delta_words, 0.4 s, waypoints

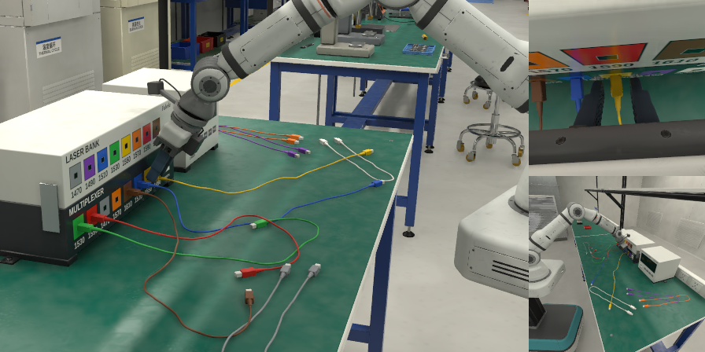R -199 454 1355, -48 86 13, 26 0 96, 28. Base. Camera 521, 1 32 95, 100 -3 0

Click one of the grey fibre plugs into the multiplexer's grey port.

R right 81 up 31 near 88 cw 26
